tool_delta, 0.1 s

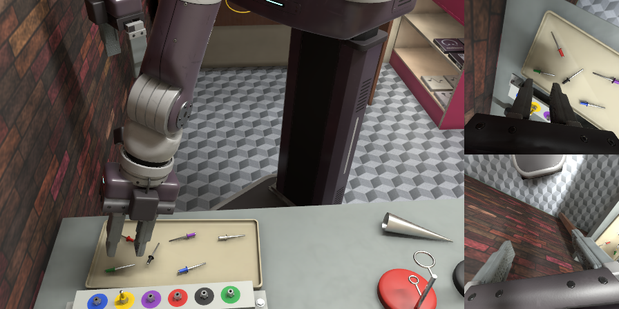R -192 346 677, 0 100 0, 64 0 -77, 94. L -153 480 365, -29 93 -24, 90 35 27, 30. Camera 542, 0 65 76, 100 0 0

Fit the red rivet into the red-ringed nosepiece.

R500500500 L516502501494517474500
